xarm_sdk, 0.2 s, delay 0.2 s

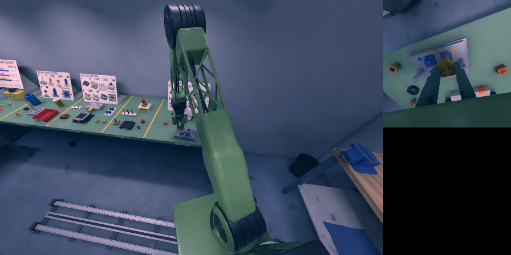R 736 94 107, 0 0 -100, 44 90 1, 31. Base. Camera 17 175 858, 68 -16 -72, -23 -97 0
arm.set_servo_cartesian([735.8, 93.8, 106.9, 179.7, 0.2, 154.1])
arm.set_gripper_position(257)
base.move(0.0, 0.0, 0.0)

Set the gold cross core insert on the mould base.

arm.set_servo_cartesian([733.2, 91.8, 58.5, 180.1, -0.1, 155.4])
arm.set_gripper_position(0)
base.move(0.0, 0.1, 0.0)
